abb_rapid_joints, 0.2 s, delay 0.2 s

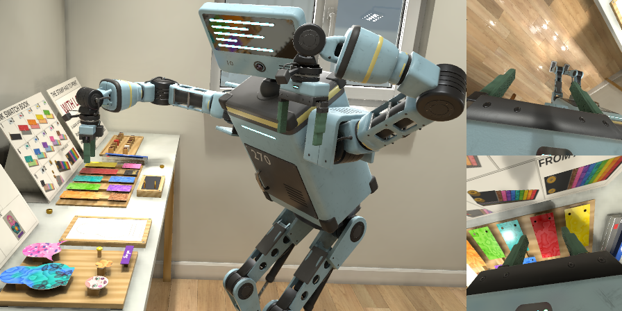R joints 132 67 -101 84 -87 88 47, 537 -491 870, 2 -1 -100, -51 -86 0, 67. L joints 33 122 37 117 -44 103 -137, 327 338 1135, 0 0 -100, 0 -100 0, 110. Torso joints 329. Base. Camera 1059 1113 1378, -56 -78 -28, -82 56 7
T_ROB_R: MoveAbsJ [132.4,67.4,-101.1,84.4,-86.6,88.0,47.4], vmax, fine, tool0;
T_ROB_R: g_MoveTo 67.1;
T_ROB_L: MoveAbsJ [32.9,121.6,37.2,117.0,-43.6,103.1,-136.5], vmax, fine, tool0;
T_ROB_L: g_MoveTo 110.0;
Set_torso [329.2];
Set_base [0.0,0.0,0.0];

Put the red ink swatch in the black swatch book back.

T_ROB_R: MoveAbsJ [130.5,67.6,-104.4,85.6,-86.9,82.9,48.3], vmax, fine, tool0;
T_ROB_R: g_MoveTo 65.1;
T_ROB_L: MoveAbsJ [32.7,121.4,37.0,117.4,-43.8,102.8,-136.5], vmax, fine, tool0;
Set_torso [331.8];
